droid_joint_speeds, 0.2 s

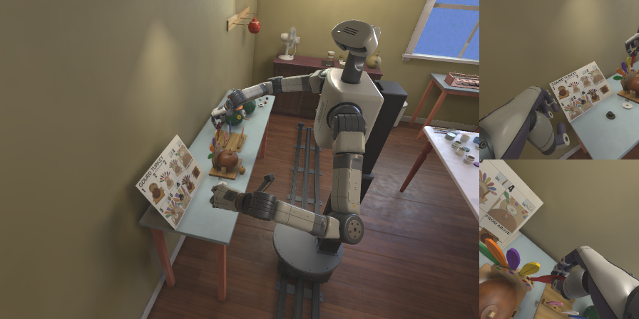R joints 63 35 -71 98 31 -84 62, 623 -167 947, 2 -14 -99, 99 -10 3, 0, tips 15 38 124, 24 54 125, 6 53 125, -10 42 56, -22 41 51. L joints -6 46 35 104 89 -74 -20, 470 441 1026, 22 -41 -88, -91 25 -34, 13, tips 17 -27 106, 18 -66 108, 7 -44 74, -10 -41 66, -21 -39 60. Torso joints 743. Base. Camera 349 1047 1708, 9 -77 -63, -99 -15 4

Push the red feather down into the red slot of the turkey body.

[-0.04, 0.03, 0.00, 0.04, -0.05, 0.08, 0.02, 1.00, 0.000, 0.000, 0.000, 0.000, 0.000, 0.000, 0.000, 0.000, 0.000, 0.000, 0.000, 0.000, 0.000, 0.000, 0.000, 0.00, 0.00, 0.01, 0.01, 0.00, 0.00, 0.00, 0.87, 0.000, 0.000, 0.000, 0.000, 0.000, 0.000, 0.000, 0.000, 0.000, 0.000, 0.000, 0.000, 0.000, 0.000, 0.000, 0.000, 0.000, 0.000, 0.00]
